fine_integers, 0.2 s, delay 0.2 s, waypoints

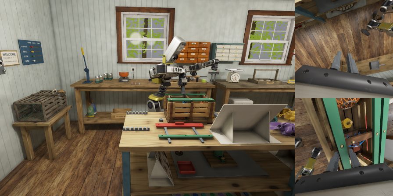R 356 -147 1032, 28 -25 -93, 70 -60 38, 32. L 360 430 1092, 0 0 -100, -94 -33 0, 19. Base. Camera 1167 -1369 1403, -70 66 -28, 69 73 1
35551,-14657,103181,25255,11627,2238,3192,36001,42980,109193,25637,-18148,-24,1888,0,0,0

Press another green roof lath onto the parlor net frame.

35169,-14259,104487,25377,11466,2145,3192,36089,42895,109191,25659,-18078,-57,1888,-1,4,4
